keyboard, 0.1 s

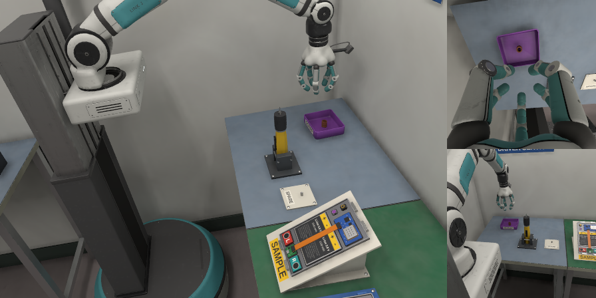R 242 595 1096, 0 100 0, -81 0 -58, 49, tips 0 -33 146, 31 -10 146, 19 26 146, -19 26 146, -31 -10 146. Camera 776, -8 60 80, 99 14 0

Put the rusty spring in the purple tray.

esc
